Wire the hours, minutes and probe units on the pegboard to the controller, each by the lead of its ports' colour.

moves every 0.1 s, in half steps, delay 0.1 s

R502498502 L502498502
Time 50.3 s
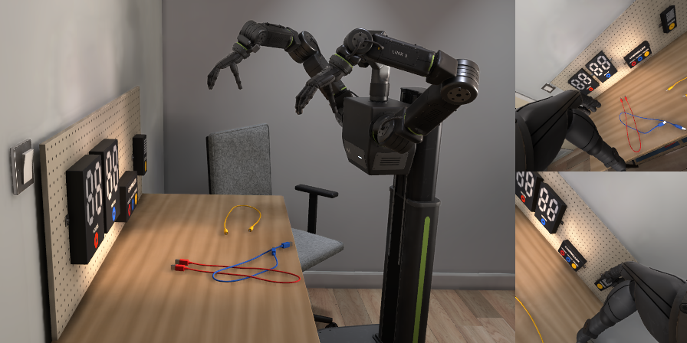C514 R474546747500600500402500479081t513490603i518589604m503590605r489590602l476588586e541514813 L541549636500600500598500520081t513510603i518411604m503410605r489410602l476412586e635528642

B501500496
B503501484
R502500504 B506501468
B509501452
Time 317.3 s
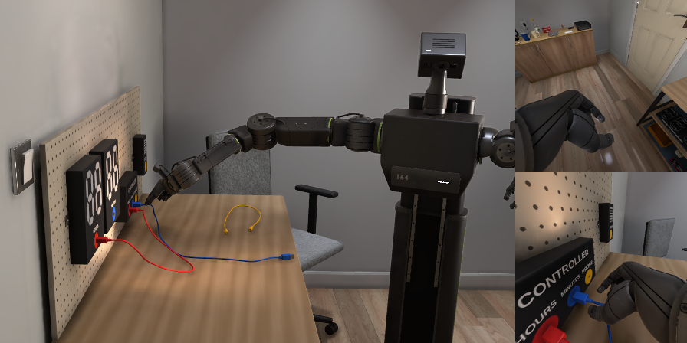C514 R417632697432573501494493600014t513521604i513558605m505536563r492533556l482533550e506578713 L648588573450584521497474596013t512479604i513443605m506464562r492466555l482468550e738543620

R528486504500474500500
R526488506500468500500
R522492505500466500500
R516494505500470500500
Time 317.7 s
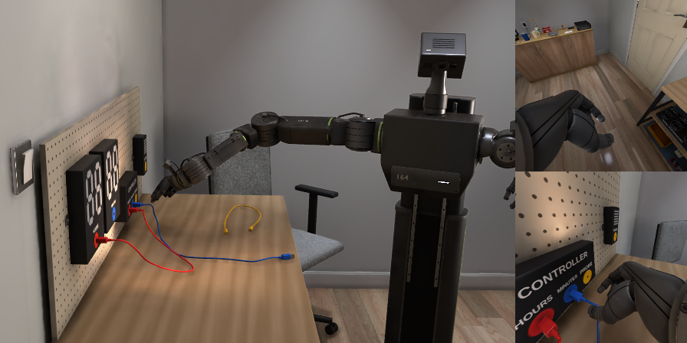C514 R421630698433574491479493597014t513521604i513558605m505536563r492533556l482533550e509577724 L648588573450584521497474596013t512479604i513443605m506464562r492466555l482468550e738543620

R510496503498476500500
R506496500498482500500
hold
R504498502500494500500
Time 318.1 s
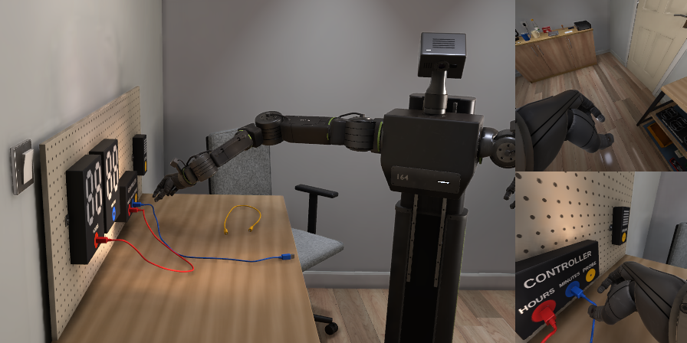C514 R423630698435574482466493594014t513521604i513558605m505536563r492533556l482533550e512578732 L648588573450584521497474596013t512479604i513443605m506464562r492466555l482468550e738543620

hold
hold
hold
B501500499
B506501491
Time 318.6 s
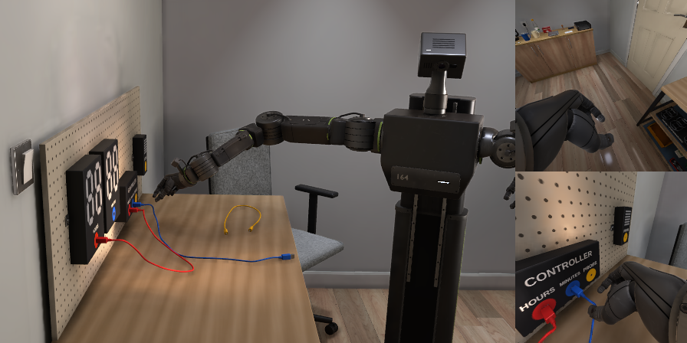C514 R423630698435574480464493593014t513521604i513558605m505536563r492533556l482533550e513578733 L648588573450584521497474597013t512479604i513443605m506464562r492466555l482468550e738543620

B515502477
B527504461
B537505447
B544506436
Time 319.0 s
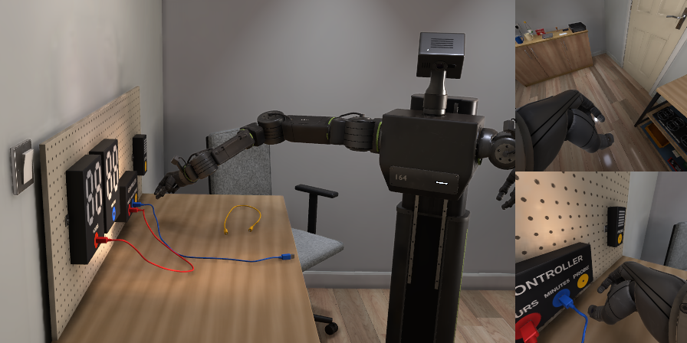C514 R423629706434574484470493595014t513521604i513558605m505536563r492533556l482533550e514578735 L640588568451584524503474597013t512479604i513443605m506464562r492466555l482468550e732543608

B548505429
B549505428
B546505431
B541505439
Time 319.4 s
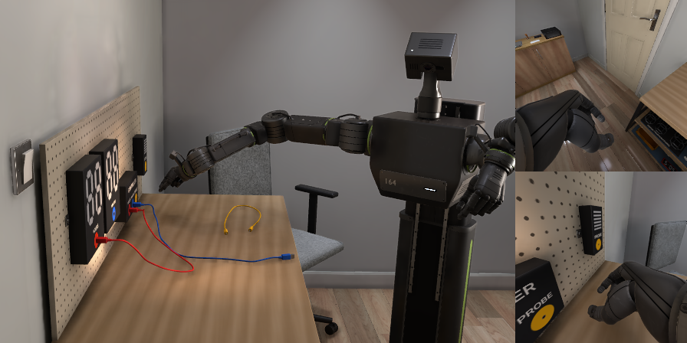C514 R423630728432574498489493599014t513521604i513558605m505536563r492533556l482533550e518578739 L608589550457584533522474594013t512479604i513443605m506464562r492466555l482468550e707543573

B534504450
B524504465
B512502481
hold
